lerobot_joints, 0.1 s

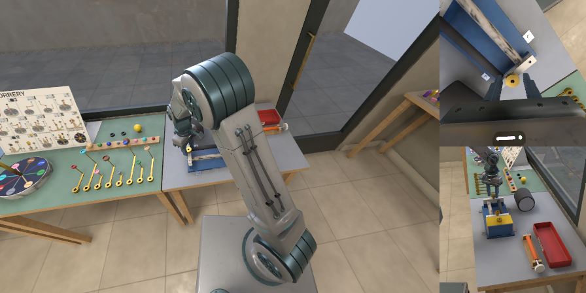R joints -45 32 -9 105 7 44 148, 455 309 90, 0 0 -100, -90 44 0, 42. Torso joints 490. Base. Camera -1 152 695, 62 1 -79, 2 -100 0
{"j1.pos": -44.7, "j2.pos": 32.4, "j3.pos": -8.8, "j4.pos": 104.5, "j5.pos": 7.0, "j6.pos": 43.8, "j7.pos": 148.5, "grip.pos": 38, "t1.pos": 490.2, "forward.pos": 0.0, "left.pos": 0.0, "turn_left.pos": 0.0}

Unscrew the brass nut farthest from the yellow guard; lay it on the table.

{"j1.pos": -45.1, "j2.pos": 32.2, "j3.pos": -9.0, "j4.pos": 104.9, "j5.pos": 6.8, "j6.pos": 43.3, "j7.pos": 148.8, "grip.pos": 2, "t1.pos": 490.2, "forward.pos": -0.2, "left.pos": 0.0, "turn_left.pos": 0.0}
